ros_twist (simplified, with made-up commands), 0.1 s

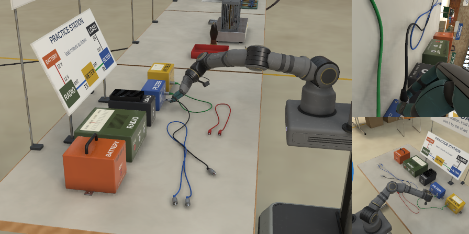R 647 -31 43, 71 0 -71, -1 100 -1, 3, tips 13 28 104, 13 50 105, 6 38 53. Base. Camera 303 1862 821, 16 -90 -41, -98 -17 1

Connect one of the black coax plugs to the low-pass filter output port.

twist: {linear: {x: 0.008, y: 0.006, z: 0.008}, angular: {x: 0.06, y: -0.04, z: 0.03}}
gripper: {position: 0.000}
thumb: {thumb_x: 0.000, thumb_y: 0.000, thumb_z: 0.000}
index: {index_x: 0.000, index_y: 0.000, index_z: 0.000}
middle: {middle_x: 0.000, middle_y: 0.000, middle_z: 0.000}
cmd_vel: {linear: {x: 0.000, y: 0.000}, angular: {z: 0.00}}
